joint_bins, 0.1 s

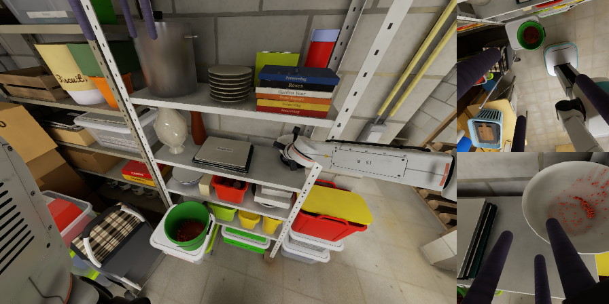R joints 116 34 60 105 37 57 27, 760 -76 1129, 77 14 -62, 53 -69 49, 55. L joints 170 -7 -30 60 76 -153 40, 480 348 1579, 0 0 -100, 0 -100 0, 116. Torso joints 816. Camera 139 23 1585, 75 21 -63, 27 -96 0

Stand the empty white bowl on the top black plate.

133 135 126 142 122 134 133 132 128 128 128 128 128 128 128 255 128
